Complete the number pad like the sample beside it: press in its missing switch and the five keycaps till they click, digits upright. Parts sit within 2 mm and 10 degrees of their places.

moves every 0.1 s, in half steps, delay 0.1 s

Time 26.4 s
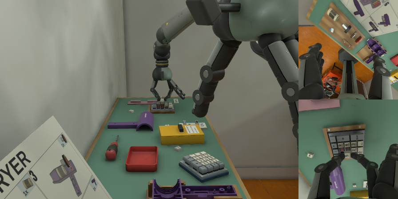C515 R511583594501600500600499495013t500482645i523600632m500513647r477595635e559473541 L523524328499600499441500581126t500576645i523426647m500426647r477426647e600455343

hold
R503500499500500500500
R502498501
hold
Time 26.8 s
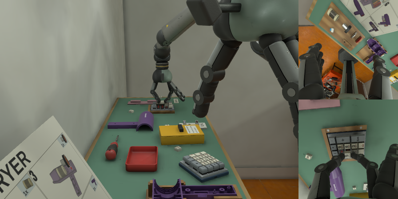C515 R511586595500600500600500496013t500482645i523600632m500513647r477595635e558474542 L523524328499600500441500581126t500576645i523426647m500426647r477426647e600455343

hold
hold
R504500499499498502500m500499500r500503498
R504502499t500501500m500499500r500501500
R504502499500498500500t500499500m500501500
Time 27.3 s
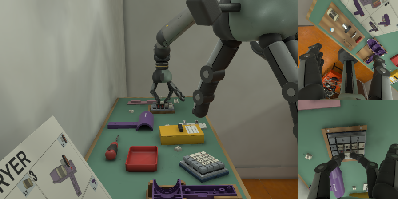C515 R511586595500600500600500497013t500482645i523600632m500513647r477595635e558474542 L523524328499600499441500581126t500576645i523426647m500426647r477426647e600455343

R503500499
Rt500498500m500501500
Rt500498500m500502500
Rt500497500m500503500
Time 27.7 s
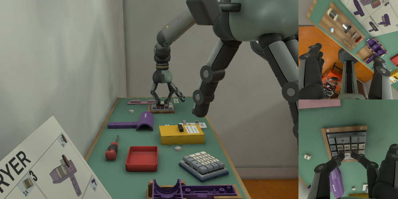C515 R511587595500600500600500498015t500481645i523600632m500515647r477595636e558475542 L523524328499600499441500581126t500576645i523426647m500426647r477426647e600455343

Rt500499500i500501499m500504500r500505496
Ri500502498
hold
Ri500503497r500505496
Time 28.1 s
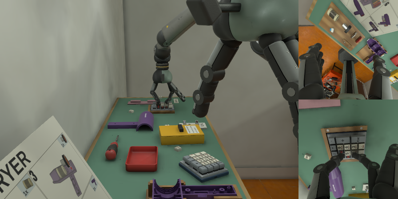C515 R511587595500600500600500498021t500479645i523600632m500518647r477597634e558475542 L523524328499600499441500581126t500576645i523426647m500426647r477426647e600455343

hold
Rt500503500i500503497m500497500r500503497
R504496501t500506500m500494500
R506494502
R506494502t500506500m500494500
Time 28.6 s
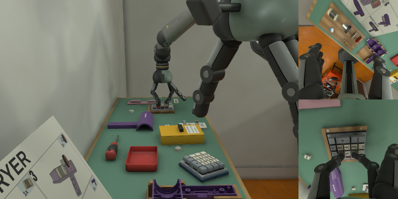C515 R511586595500600500600500498015t500482645i523599632m500515647r477600632e558475542 L523524328499600499441500581126t500576645i523426647m500426647r477426647e600455343

Rt500506500m500494500
Rt500506500m500494500
Rt500506500m500494500
Rt500506500m500494500
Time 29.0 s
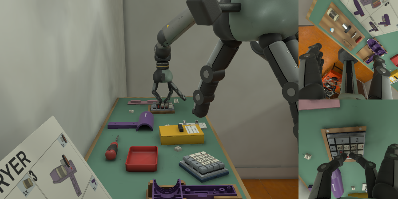C515 R512586595500600500600500498002t500489645i523599632m500509647r477599632e558474542 L523524328499600500441500581126t500576645i523426647m500426647r477426647e600455343

R502500501t500503499i500503497m500495498
R502504501t500507497i500501499m500490495r500501499
R503508499i500497503r500497503
R503510499t500505498m500494497
